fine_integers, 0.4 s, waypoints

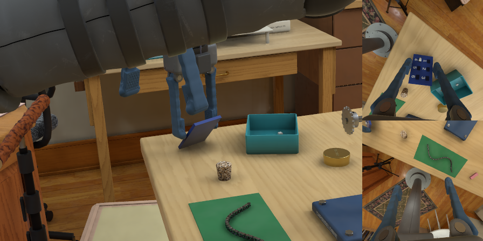R 399 -115 215, 0 0 -100, 12 -99 0, 124. L 629 112 48, 0 0 -100, 100 -5 0, 62. Camera -53 -780 468, 55 76 -34, 79 -61 -8
39948,-11515,21481,-31334,-1878,1,12400,62903,11218,4759,22708,21692,-77,6228

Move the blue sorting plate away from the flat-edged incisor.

39956,-11513,21480,-31345,-1874,8,12400,62960,12310,4627,21585,20582,-2539,5547
